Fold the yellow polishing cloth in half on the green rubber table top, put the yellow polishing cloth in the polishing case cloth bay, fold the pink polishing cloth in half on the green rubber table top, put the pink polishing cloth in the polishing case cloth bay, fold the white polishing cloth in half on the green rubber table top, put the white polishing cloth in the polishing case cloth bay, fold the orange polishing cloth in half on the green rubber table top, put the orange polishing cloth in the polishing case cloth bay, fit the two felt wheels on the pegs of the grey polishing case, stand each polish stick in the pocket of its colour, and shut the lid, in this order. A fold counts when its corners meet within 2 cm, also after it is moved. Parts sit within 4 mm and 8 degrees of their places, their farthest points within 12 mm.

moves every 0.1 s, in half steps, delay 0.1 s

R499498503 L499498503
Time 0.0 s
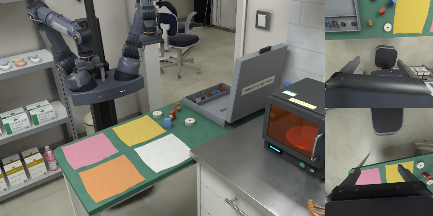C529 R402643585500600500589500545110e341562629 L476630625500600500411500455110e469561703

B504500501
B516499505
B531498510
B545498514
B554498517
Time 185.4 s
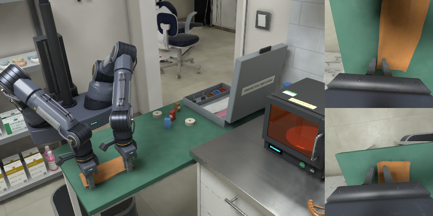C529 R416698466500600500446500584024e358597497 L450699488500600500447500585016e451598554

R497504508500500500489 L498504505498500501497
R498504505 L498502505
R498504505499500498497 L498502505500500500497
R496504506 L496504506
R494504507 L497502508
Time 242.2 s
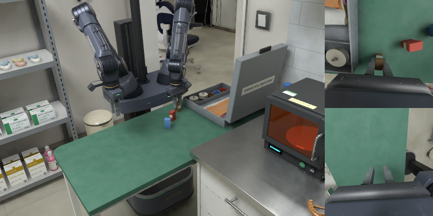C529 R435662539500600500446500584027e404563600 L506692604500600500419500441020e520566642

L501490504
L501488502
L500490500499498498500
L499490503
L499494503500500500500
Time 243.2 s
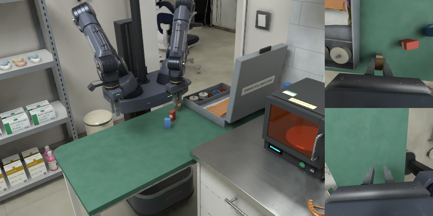C529 R435662539500600500446500584027e404563600 L506689604500600500420500440020e520565645

L501484502
L499480503
L499472503
L501468502
L503462503
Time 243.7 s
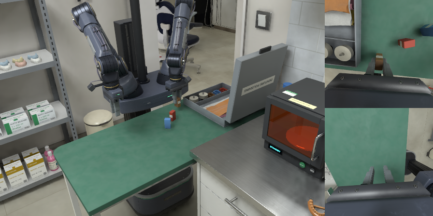C529 R435662539500600500446500584027e404563600 L506684604500600500420500441020e522563650

L504458505
L514458509
L526466517
L537480524
L543492526500502500500
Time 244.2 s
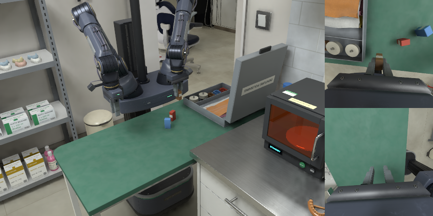C529 R435662539500600500446500584027e404563600 L510674606500600500420500440020e526560660

L543498528
L543500526
L543500526
L543500526
L543500528500502500500
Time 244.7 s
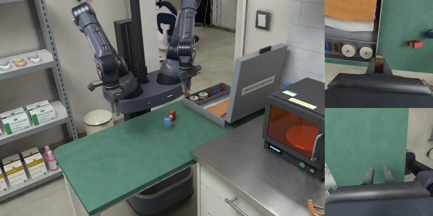C529 R436662539500600500446500584027e404563600 L521674613500600500419500441020e531560668

L543500526
L545500527
L545500527
L543498528501502497500
L543498526
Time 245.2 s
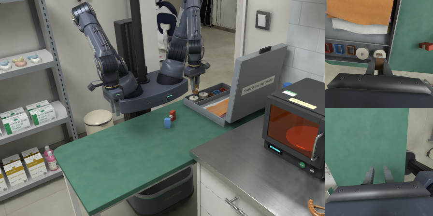C529 R436662539500600500446500584027e404563600 L533675620500600500419500442020e535560675

L543500526500502500500
L543500526
L545500527
L543500526
L543500526
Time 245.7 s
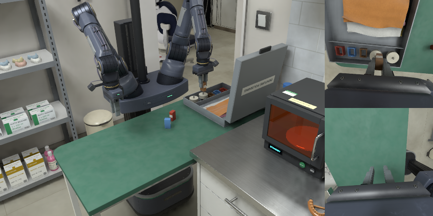C529 R436662539500600500446500584027e404563600 L544675626500600500418500443020e537560680

L539498523
L535498523500502500500
L529500519
L523500515
L520500513
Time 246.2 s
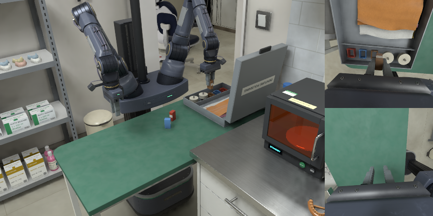C529 R436662539500600500446500584027e404563600 L554675631500600500417500444020e538561684

L515498511
L509498507
hold
hold
hold
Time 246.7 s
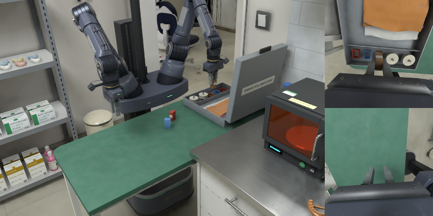C529 R436662539500600500446500584027e404563600 L557675633500600500417500444020e538561685

L494504511
L490510517
L488518520
L491522516
L494528511502502499500
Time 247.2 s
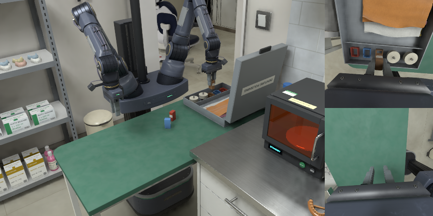C529 R436662539500600500446500584027e404563600 L555678636500600500417500444020e538561686

L498530505
L499528503
L499522503
L499512503
L499504503
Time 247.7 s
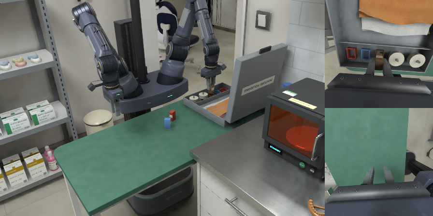C529 R436662539500600500446500584027e404563600 L555685637500600501417501445020e540562678

hold
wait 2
L500500500
L500502500
L501506502
L499508503
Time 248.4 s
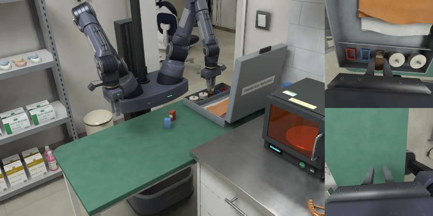C529 R436662539500600500446500584027e404563600 L555686637500600501417501445020e541562677

L498510501
L500510500497500499500
L501510502
L499496503500500500500
hold
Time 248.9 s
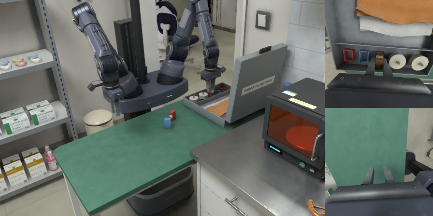C529 R436662539500600500446500584027e404563600 L555688637500600500417500444020e541562675

L501494502
hold
hold
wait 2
L501500502499502498500
hold
